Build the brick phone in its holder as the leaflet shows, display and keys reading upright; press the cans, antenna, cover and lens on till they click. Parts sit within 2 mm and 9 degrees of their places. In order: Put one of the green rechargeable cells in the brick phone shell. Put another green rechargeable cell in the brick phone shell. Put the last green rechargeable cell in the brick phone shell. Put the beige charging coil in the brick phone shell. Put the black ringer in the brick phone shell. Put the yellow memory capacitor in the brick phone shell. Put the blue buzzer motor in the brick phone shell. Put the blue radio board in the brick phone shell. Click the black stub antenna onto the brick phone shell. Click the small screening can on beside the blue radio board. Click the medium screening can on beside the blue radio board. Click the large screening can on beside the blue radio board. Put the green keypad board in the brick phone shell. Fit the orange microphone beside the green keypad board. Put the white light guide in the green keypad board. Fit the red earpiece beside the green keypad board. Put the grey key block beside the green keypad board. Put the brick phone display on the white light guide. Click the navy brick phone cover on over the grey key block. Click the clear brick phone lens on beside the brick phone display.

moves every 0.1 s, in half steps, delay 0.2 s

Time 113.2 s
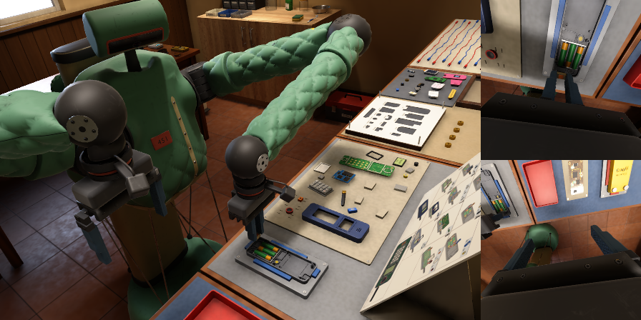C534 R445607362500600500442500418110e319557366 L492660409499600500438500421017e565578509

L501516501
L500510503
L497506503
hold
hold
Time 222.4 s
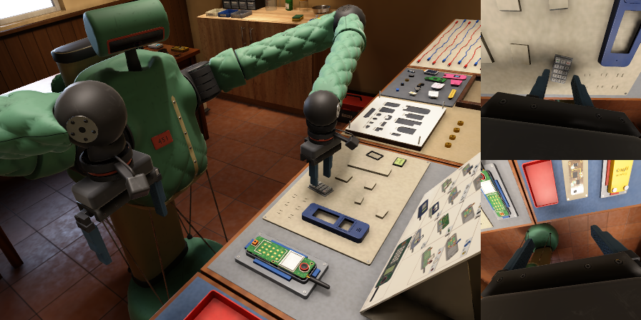C534 R445607362500600500442500418110e319558365 L538660459500600500423500437043e580586577

L500534503
L499534501
L499520501
L499508504
hold
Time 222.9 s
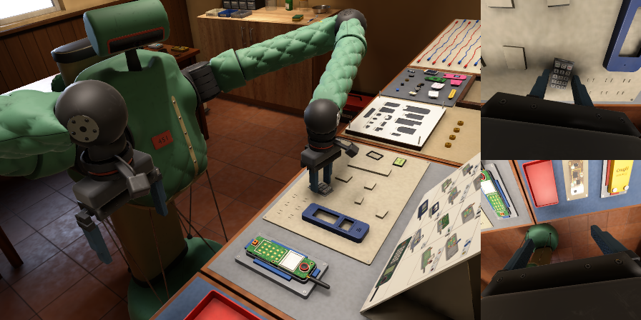C534 R445607362500600500442500418110e319558365 L538667459500600500423500437043e581590576

hold
hold
L499498501500500500487
hold
hold
hold
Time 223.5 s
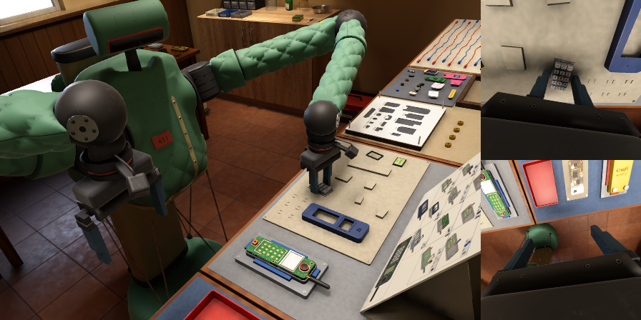C534 R445607362500600500442500418110e319558365 L538667459500600500423500437043e581590576

L500498503500500500496
hold
L500496503
L500492503
L499484501
L499474501
L497466500
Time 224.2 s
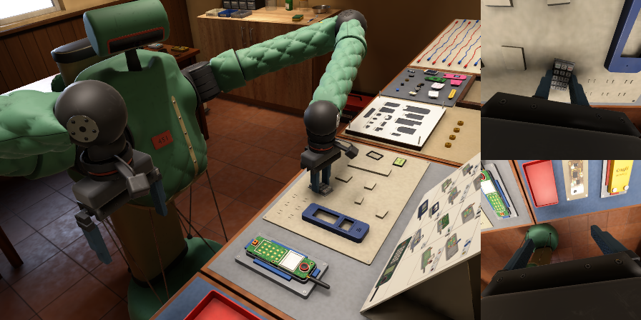C534 R445607362500600500442500418110e319558365 L538667459500600500423500437032e581590576

L486462482500498500500e497478476
L474462460500496500500e496472445
L457468434500492500500e496476412
L442472412500490500500e492476387
L438478405499490499500e486480379
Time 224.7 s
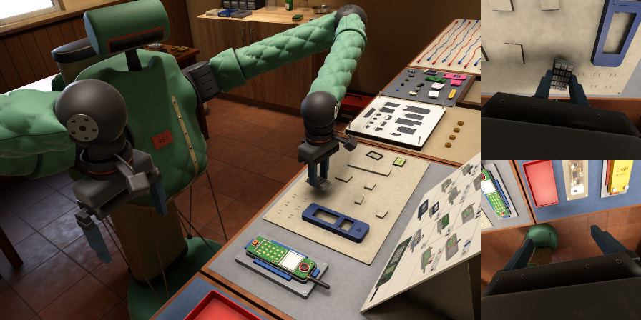C534 R445607362500600500442500418110e318558365 L535659455500600500424500435032e580584571

L435482403497490500500e482486378
L435488405499490501500e477490379
L438494405499490501500e473494381
L436498404499490499500
L438502405499490499500
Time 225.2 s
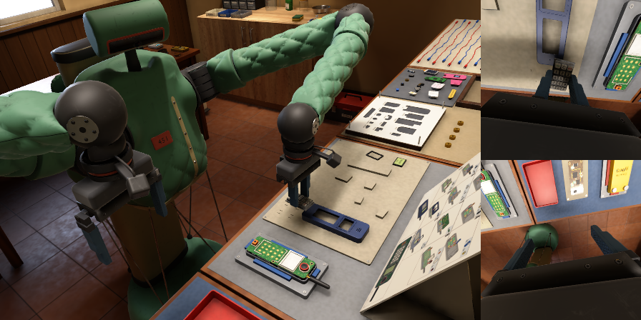C534 R445607362500600500442500418110e319558366 L516654426500600501431500428032e573577533

L445508418497492500500e466512398
L451512431497492500500e468512414
L468512455e476512437
L480512471499496501500
L491504489
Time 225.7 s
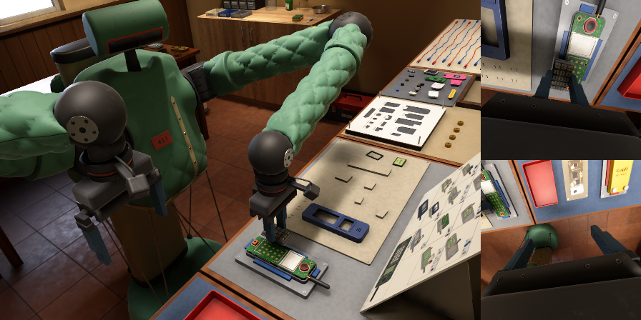C534 R445607362500600500442500418110e319557366 L501656403500600500438500422032e564577509

L496500499
hold
hold
L500504503
L500512503
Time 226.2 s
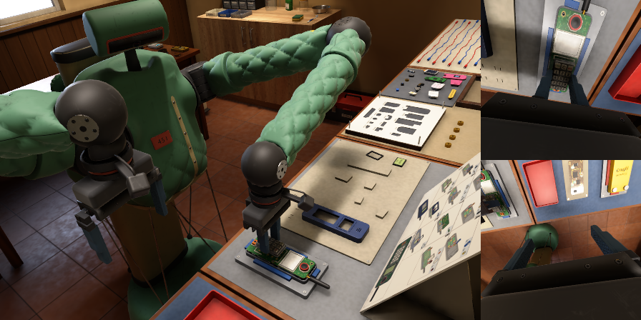C534 R445607362500600500442500418110e319557366 L499658400499600500438499421032e563578507

L499512501
L499508501
L499506504
L499504504
L500502503
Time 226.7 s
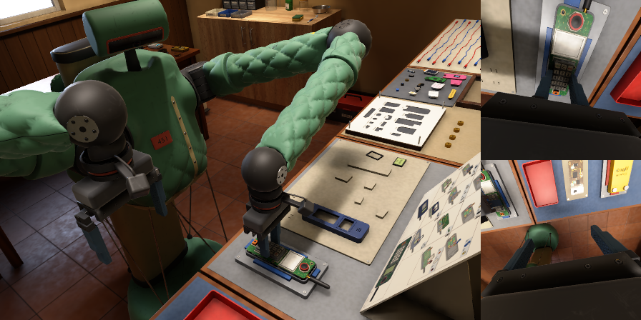C534 R445607362500600500442500418110e319557366 L499661400499600500438499421032e563580506

hold
hold
L500498503500500500510
L500498503500500500505
hold
hold
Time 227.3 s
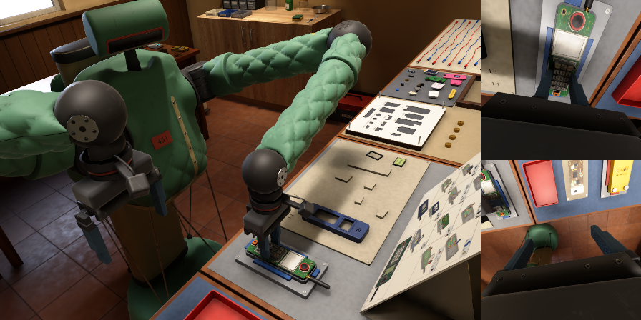C534 R445607362500600500442500418110e319557366 L499662400500600500438500421038e564580506

L499496501
L499492501
L499486504
L499478504
L503474506499500499513
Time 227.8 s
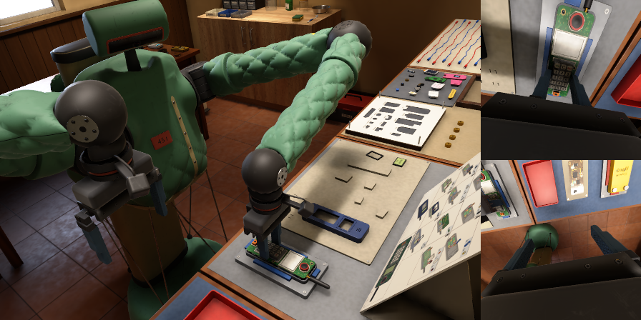C534 R445607362500600500442500418110e319557366 L499661400500600500438500421037e564580506

L522474520
L544476540e518494543
L569478560e529498569
L587480577e537504590
L594484581e537510596
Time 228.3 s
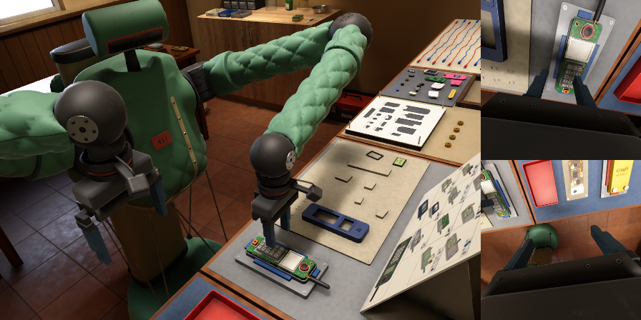C534 R445607362500600500442500418110e319557366 L509655408500600499438499421050e568577518

L596488582e533514598
L596492582503500500500e529516596
L596492582e524518598
L594494581e519516595
L596496582e516520596
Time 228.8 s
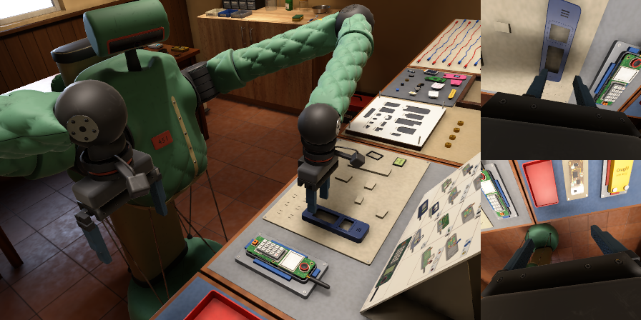C534 R445607362500600500442500418110e319558366 L533653427500600500438500421050e576579542

L594498583e511524591
L594502583e507524590
L594502581e504524585
L597502583e501526582
L596506582e498526577
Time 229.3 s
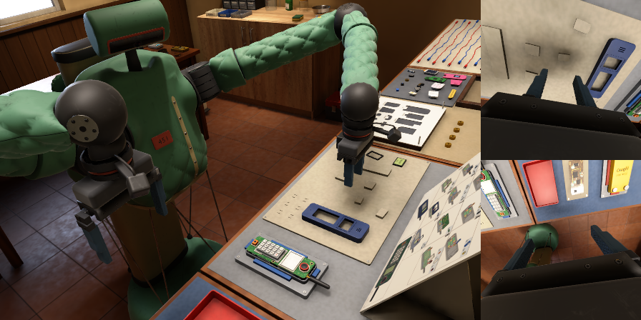C534 R445607362500600500442500418110e318558365 L563653451500600500438500421050e580584576

L596510582e495528574
L594512581500502500500e493526567
L594516581
L583520570
L568524559
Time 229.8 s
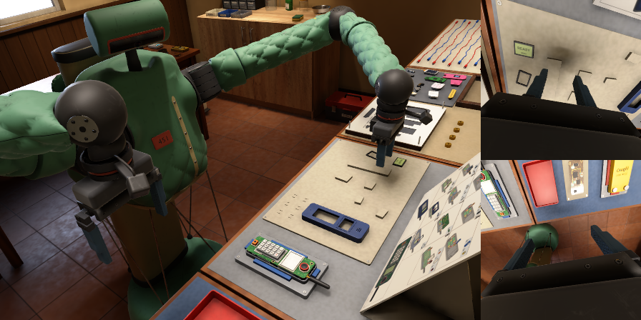C534 R445607362500600500442500418110e318558365 L587656470499600500438499422050e579590595

L546522542
L528518526e499508510
L513510512
hold
hold
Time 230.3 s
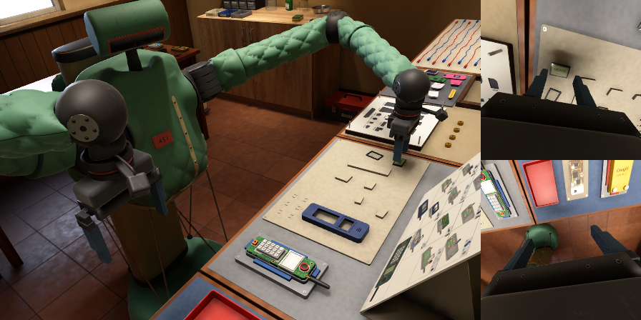C534 R445607362500600500442500418110e318558365 L602662482499600500438499422050e577596606

L499496501
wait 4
L500498500
hold
hold
hold
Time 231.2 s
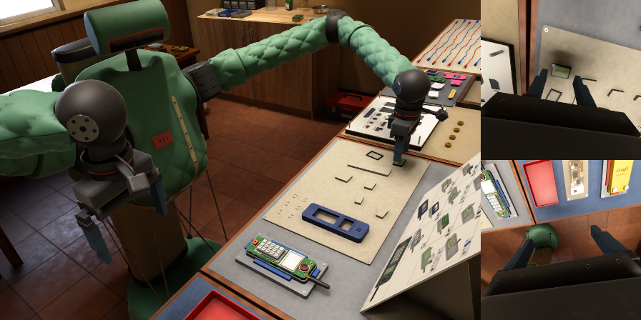C534 R445607362500600500442500418110e318558365 L602662482500600500438500422050e577596606

L497512503
L497526503
L500524503
L500516503
L499508501
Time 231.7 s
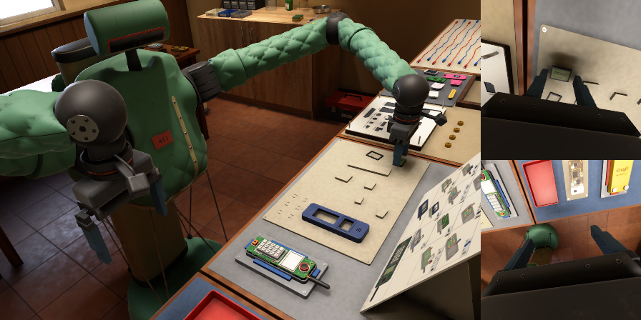C534 R445607362500600500442500418110e318558365 L601666482500600500438500422050e577597606

hold
hold
hold
L500496503500500500486
hold
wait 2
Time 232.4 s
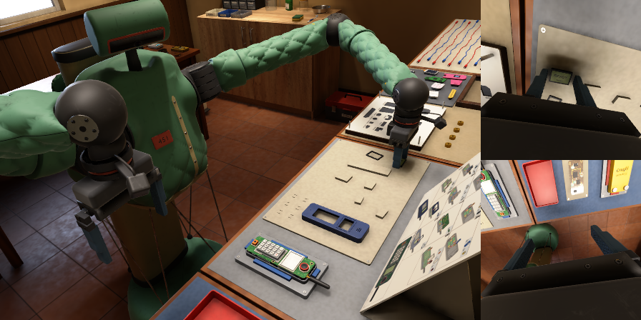C534 R445607362500600500442500418110e318558365 L602668482500600500438500422050e578598606

L499494501
L499488501499500499496
L499480501
L499470501500500500500
L488466492
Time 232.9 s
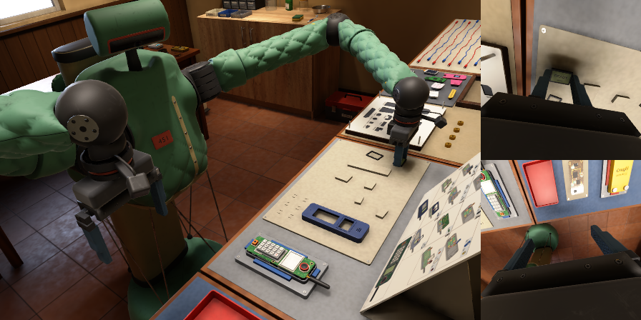C534 R445607362500600500442500418110e318558365 L602667482500600500438500422039e578598606

L472468474e506480467
L450470451e510476447
L429470430e514476429
L415476418e514478416
L415480415e513480412
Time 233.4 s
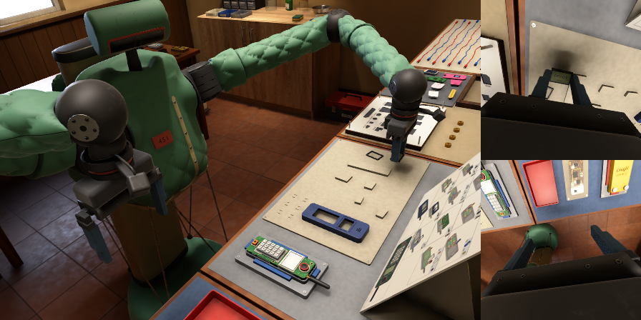C534 R445606362500600500442500418110e318558365 L593658474500600500438500422039e579592597

L414482413e511480405
L414486416e508482402
L415490418e505486402
L415490418e501486395
L414492416e498490393
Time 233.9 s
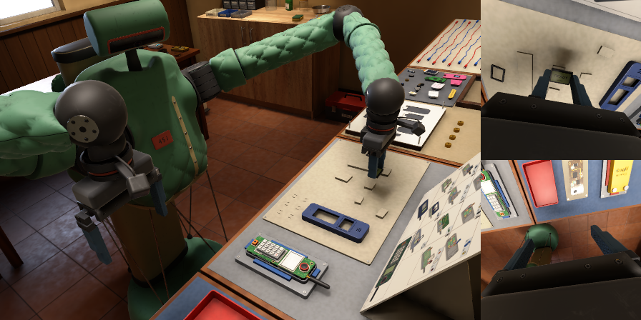C534 R445607362500600500442500418110e318558365 L572654452500600500438500422039e580586578

L414494416499498501500e494492391
L417496416e489494390
L414496413e485496386
L412498415e479498383
L414500416e473498387
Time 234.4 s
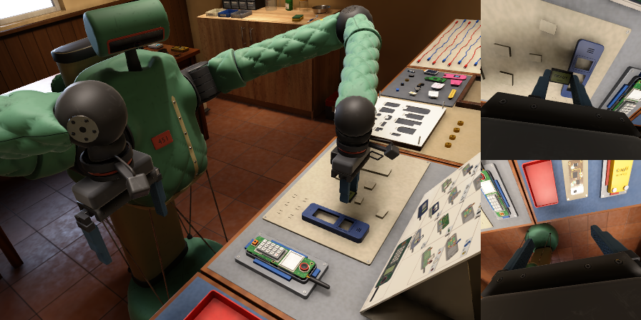C534 R445607362500600500442500418110e319558365 L548653429500600500438500421039e578581550

L417502416e469502388
L414504416e465506387
L421506423e466510398
L433508434e466512410
L447508449
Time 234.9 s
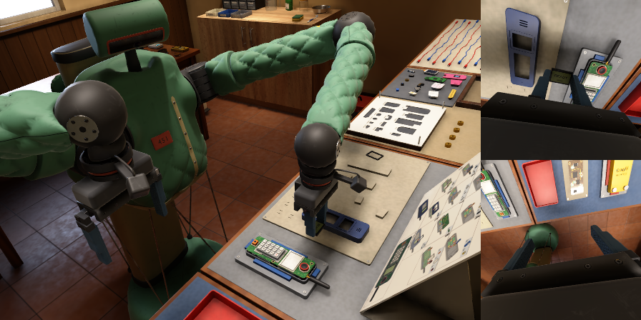C534 R445607362500600500442500418110e319558366 L523654404499600500438500421039e570579520

L462508465
L481506482
L493500496
hold
hold
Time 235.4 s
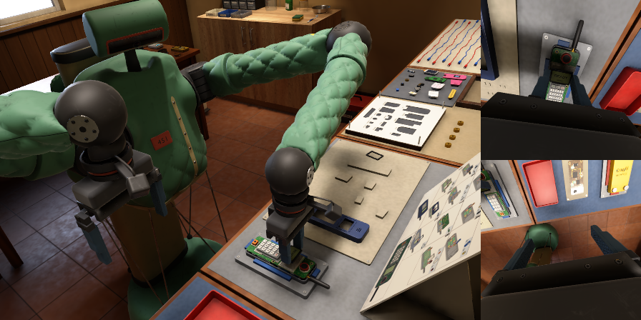C534 R445607362500600500442500418110e319557366 L510657391500600500438500421039e563581505

hold
hold
hold
L499498504
hold
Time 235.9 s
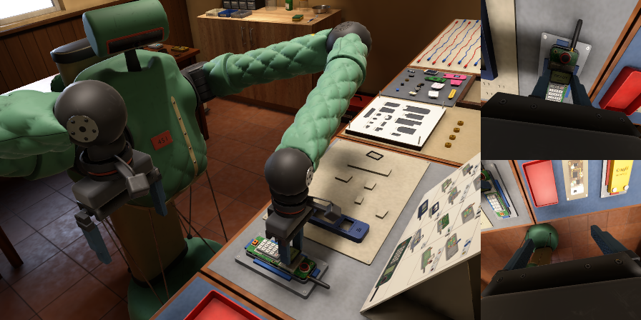C534 R445607362500600500442500418110e319557366 L510657391499600500438500421039e563581505

hold
hold
L500506503499500499500
L502514504
L502514504
L501508501499498499500
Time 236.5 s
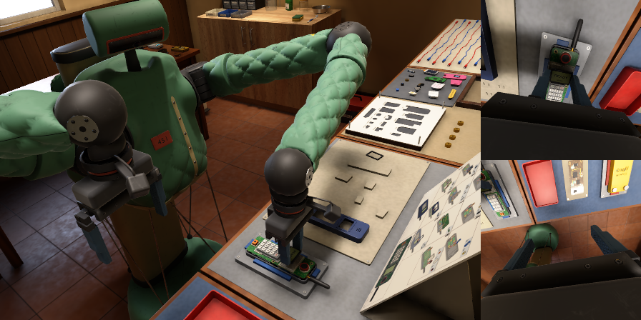C534 R445607362500600500442500418110e319557366 L510659391500600499438500421039e563582505

L499506501
L499504501
L500502503
hold
hold
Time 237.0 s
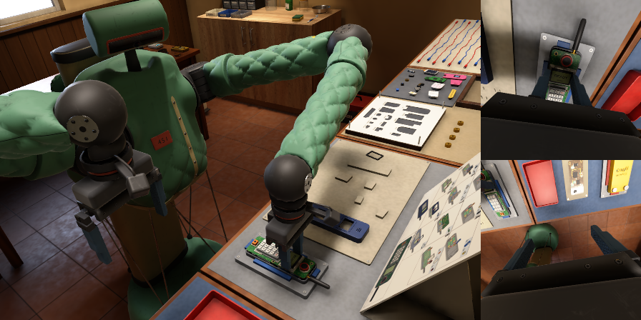C534 R445607362500600500442500418110e319557366 L510662391501600499439500421039e564583504

L500498503500500500510
L500498503500500500505
hold
hold
L499496501
L499492501
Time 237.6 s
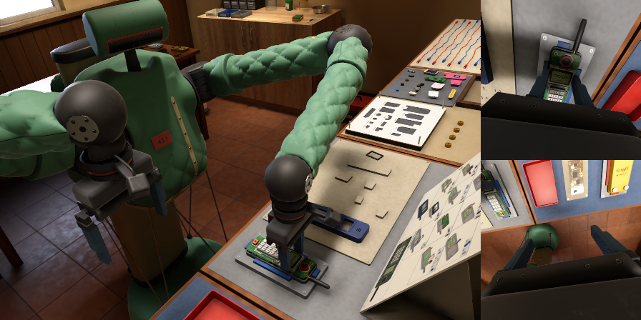C534 R445607362500600500442500418110e319557366 L510662391501600499439500421044e564583504

L500484503
L499476504
L508470512500502500524
L523466529
L543470550e521490549
L563476574e530494574
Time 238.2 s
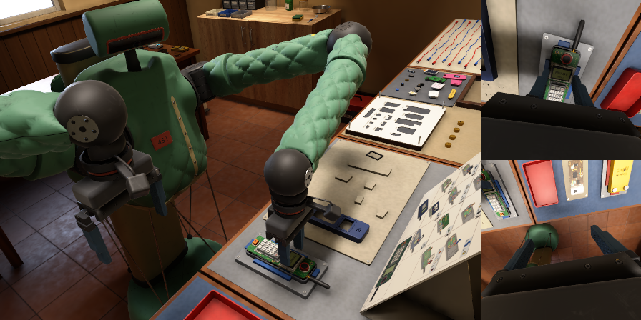C534 R445607362500600500442500418110e319557366 L511657392501600499438500421048e564581506

L576484588500502500500e537504590
L579496591e537514593
L573508583501502501500e532520583
L561520569e524524565
L546526553e518524546
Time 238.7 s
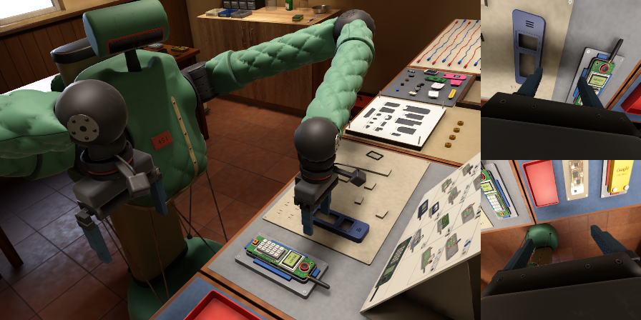C534 R445607362500600500442500418110e319557366 L529653411501600499438499422068e573579529

L527524533501502499500
L514516518
L503506508
hold
hold
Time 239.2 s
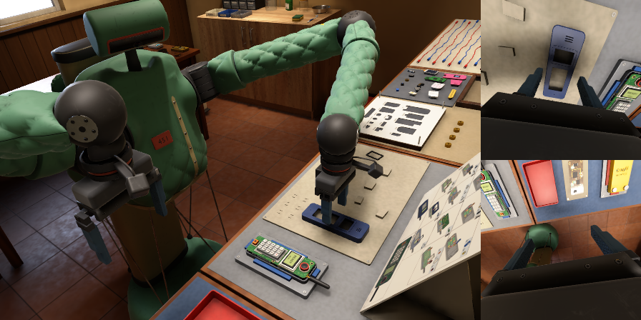C534 R445607362500600500442500418110e318558365 L540659423500600500436500423068e577583542

L500498503
L500510503
L500530503
L500538503
L499530501
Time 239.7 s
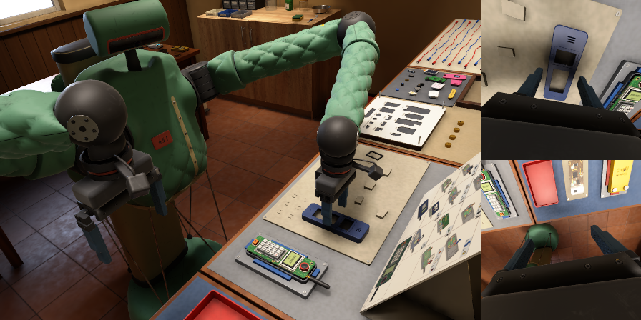C534 R445607362500600500442500418110e319558365 L540661423500600500436500423068e578584542

L499514501
hold
hold
hold
hold
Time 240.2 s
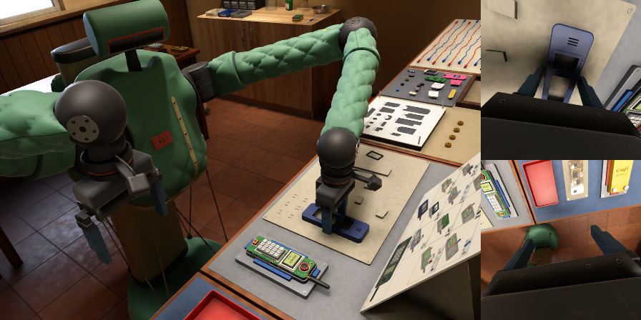C534 R445607362500600500442500418110e319558365 L540667423500600500436500423068e579588541

L500498503500500500482
hold
hold
hold
L499494501
L499488501
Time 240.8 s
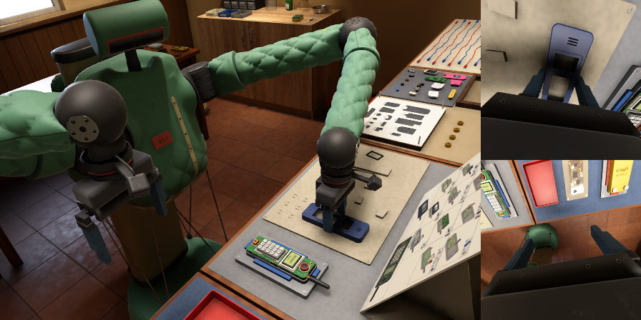C534 R445607362500600500442500418110e319558365 L540667423500600500436500423057e579588541

L500478503499500501490
L500470503e496488496
L490462496
L474454484
L450454466501498499500
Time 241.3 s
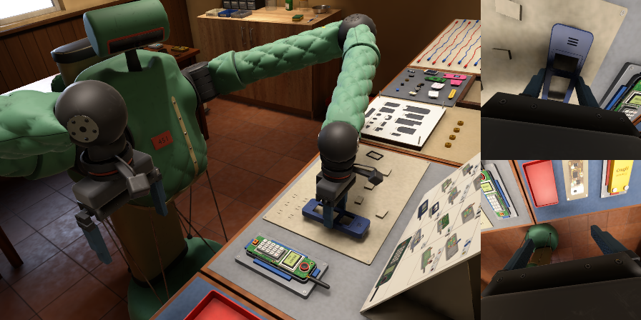C534 R445607362500600500442500418110e319558366 L540663423500600500437500423057e578586542

L425460445
L409470431e467482400
L403484428500498500500e461486394
L409496433e463498401
L418506442497498500500e463508407
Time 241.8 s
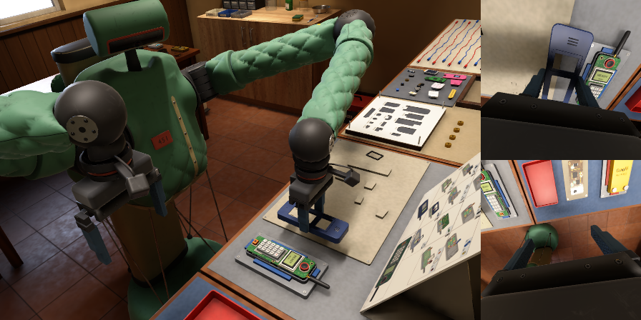C534 R445607362500600500442500418110e318558365 L522653409501600501437501422057e572579526

L440510456e471510431
L459516474
L480512487
L493504496
hold
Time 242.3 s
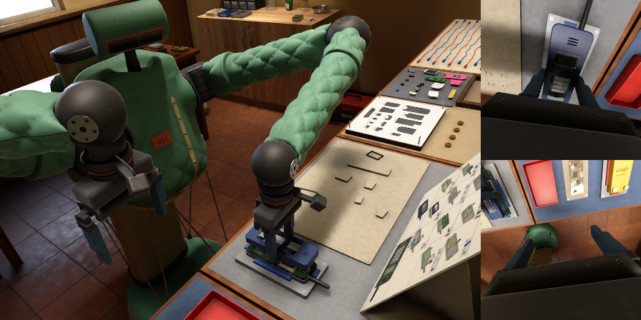C534 R445607362500600500442500418110e319557366 L504656397501600500439500421057e563578507

hold
L500508503
L499518501
L499520501
L500516503
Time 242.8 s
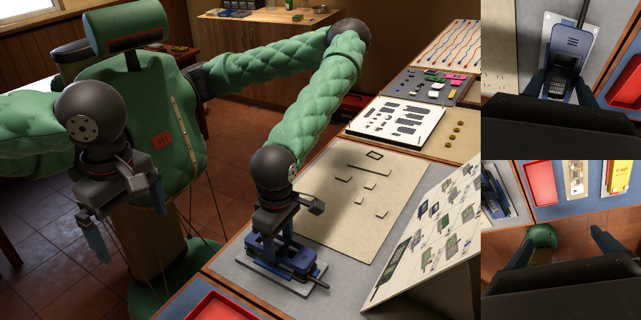C534 R445607362500600500442500418110e319557366 L504659396500600500438500421057e563580505

L499514504
L499510504
L500506503
L500504503
hold
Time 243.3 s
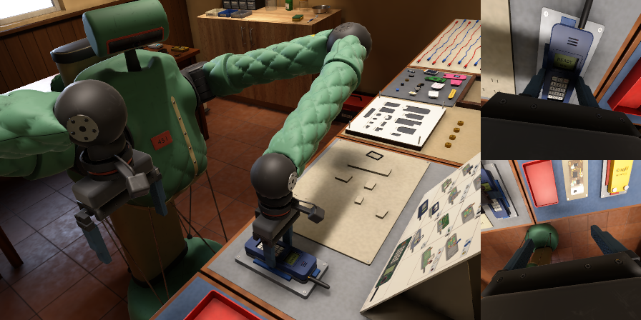C534 R445607362500600500442500418110e319557366 L504663396501600500438500421057e563582505

hold
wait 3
L500502503
L500508503
L500510503
L500512503
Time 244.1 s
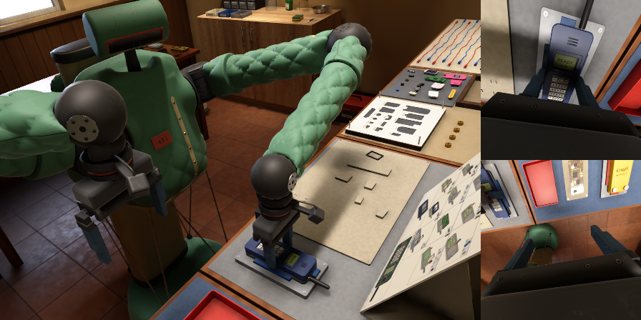C534 R445607362500600500442500418110e319557366 L504663396501600500438500421057e564582505

hold
hold
L500504503
L500498503501500501510
L500496503500500500507
hold
